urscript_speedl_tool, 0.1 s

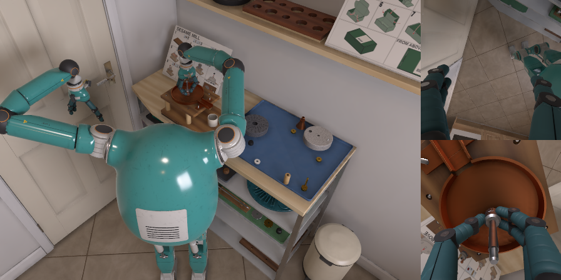R -116 1050 1342, 0 100 0, -92 0 -38, 15, tips 0 -16 145, 12 15 146, -12 17 146. L -539 959 1061, 1 100 0, 93 -1 -37, 126, tips 0 75 145, 12 -74 147, -12 -74 147. Base. Camera 1198, 0 73 69, 100 0 0

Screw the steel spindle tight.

speedl(in_tool([0.005, -0.002, 0.000, 0.01, 0.01, 2.15]), a=5) # right
rq_move(254) # right
set_thumb([0.000, 0.000, 0.000]) # right
set_index([0.000, 0.000, 0.000]) # right
set_middle([0.000, 0.000, 0.000]) # right
speedl(in_tool([0.000, 0.000, 0.000, 0.00, 0.00, 0.00]), a=5) # left
rq_move(0) # left
set_thumb([0.000, 0.000, 0.000]) # left
set_index([0.000, 0.000, 0.000]) # left
set_middle([0.000, 0.000, 0.000]) # left
set_base([0.000, 0.000, 0.00])
